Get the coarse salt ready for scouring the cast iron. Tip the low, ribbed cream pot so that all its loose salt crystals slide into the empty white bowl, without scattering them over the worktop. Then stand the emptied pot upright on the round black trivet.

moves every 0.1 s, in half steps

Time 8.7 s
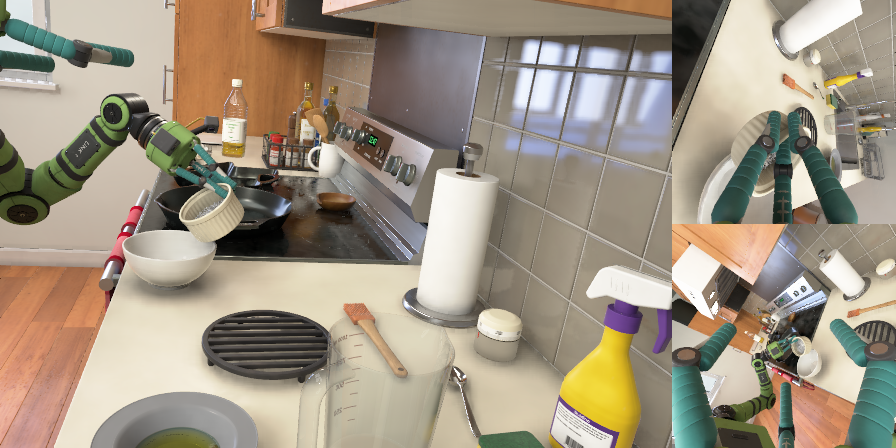C517 R450499375550509586579536450102e390547291 L462559484586544475540411478010e361580509

L492478478529524469500
L490476478531526465500
L486476477532524463500
L484478476532524463500
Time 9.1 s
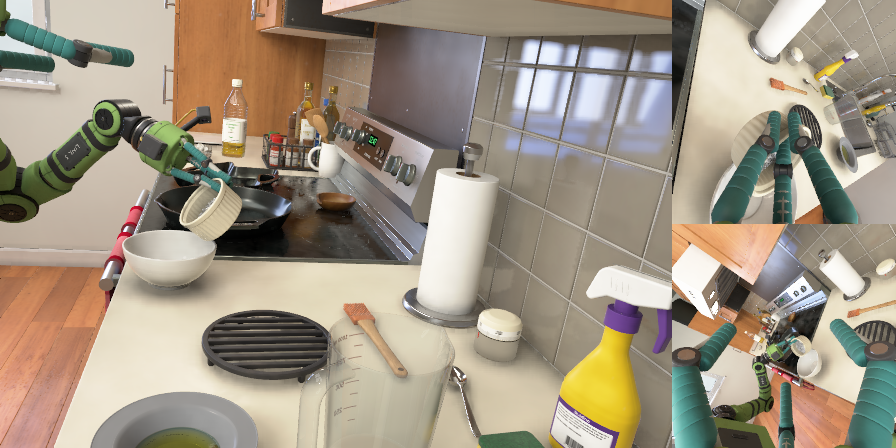C517 R450499375550509586579536450102e390547291 L461556481589535470522411461010e356580510

L480482476532522463500
L478484475534520464500
L477488473534518464500
L474490475534518464500
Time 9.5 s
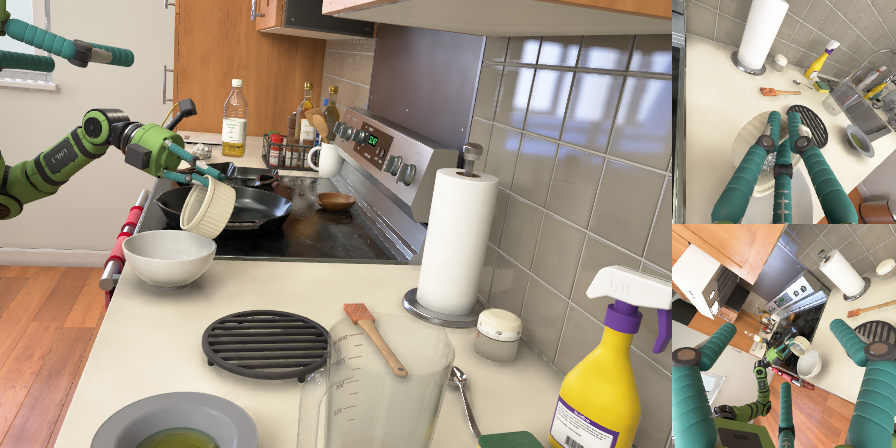C517 R450499375550509586579536451102e390547291 L457553477591521464496419442010e349579510

L473492474534516464500e447484512
L470496476534514464500e444480515
L470500478532512463500
L470502478531510465500
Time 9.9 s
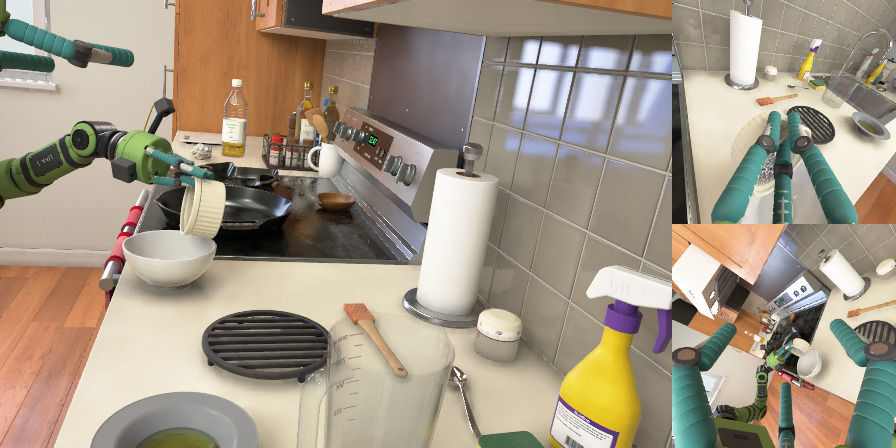C517 R450499375550509586579536451102e390547291 L453553473591510460477433429010e340577512

L471502480531510467500
L473502480531508467500
L473502480531506467500
L473500480529504467500
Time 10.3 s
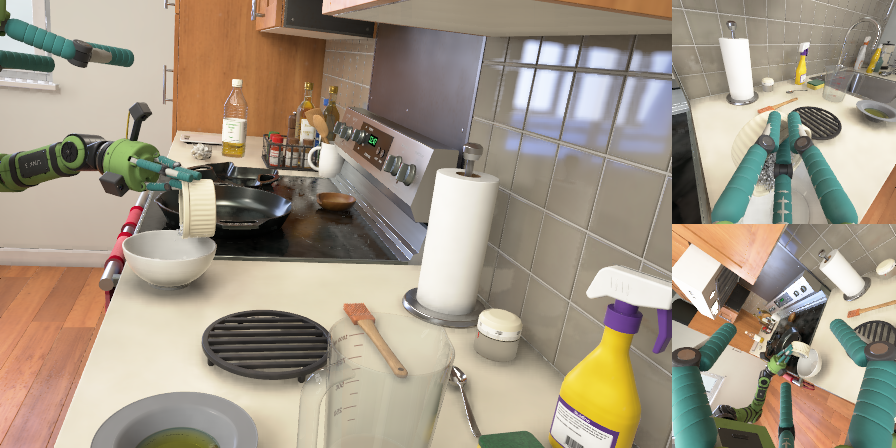C517 R450499375550509586579536451102e390547291 L448554470591501458463452420010e333573514

L473500480531504465500
L473500480531502465500
L473502482531502465500
L475504483531500467500
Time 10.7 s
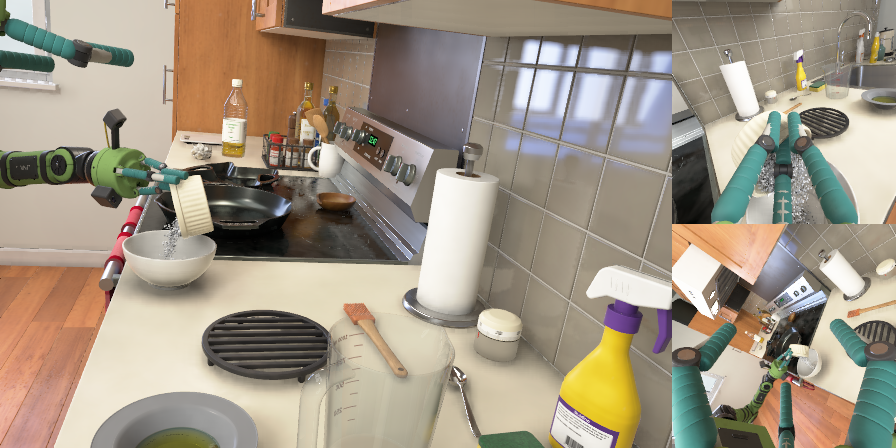C517 R450499375550509586579536451102e390547291 L444554467589492456456473414010e329568517

L475508483533500466500
L473510480535498466500
L473512480536496464500
L473514480535494466500
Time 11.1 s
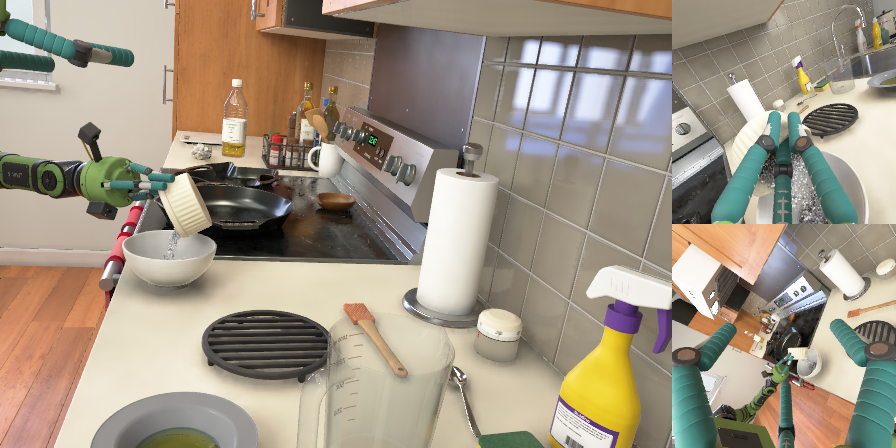C517 R450499375550509586579536450102e390547291 L441555465588485455454495411010e326565518

L477512483532494472500
L482510486525496478500
L489508492517498487500
hold
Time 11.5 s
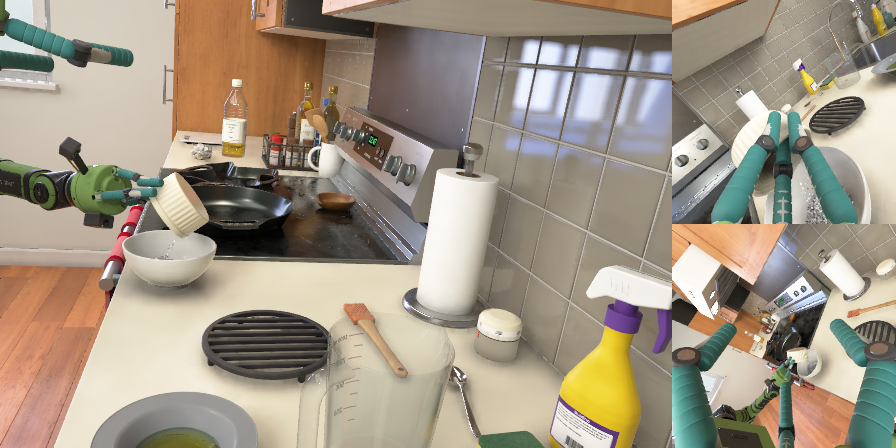C517 R450499375550509586579536450102e390547291 L438557463587480455457515411010e324566517

hold
hold
hold
hold
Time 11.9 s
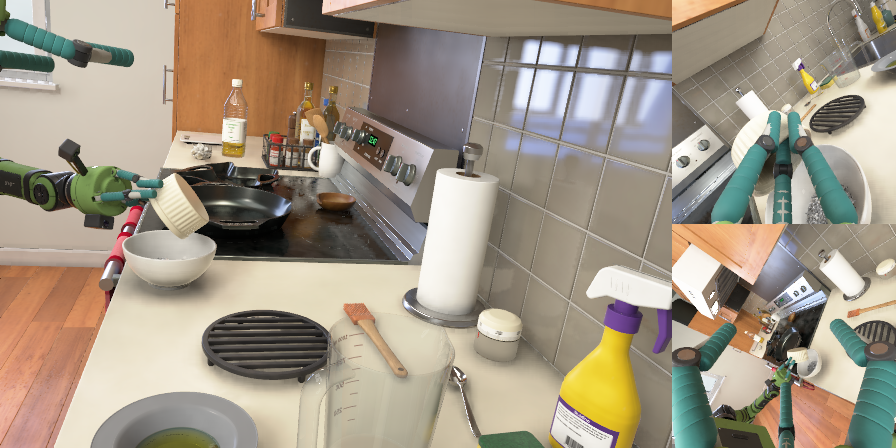C517 R450499375550509586579536450102e390547291 L437558463587480455457516411010e324566517

hold
hold
hold
hold
